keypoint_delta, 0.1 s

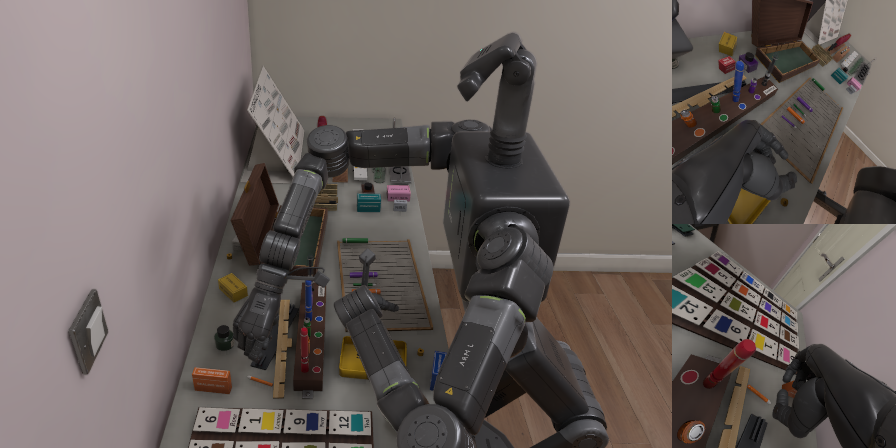R -143 898 850, -11 99 -2, -30 -6 -95, 3, tips 17 33 106, 18 60 108, 6 43 74, -10 40 66, -22 39 60. L 126 854 952, 73 52 44, 67 -43 -60, 11, tips 15 -29 124, 15 -65 125, 6 -44 75, -10 -40 66, -21 -39 60. Base. Camera 980, 1 56 83, 100 -2 0

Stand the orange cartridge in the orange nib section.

R491542496494498497497499505t500500500i499500500m500500500r500499500l500500500 L500500500503498498497502503t500500499i500500500m500500500r500500500l500500500
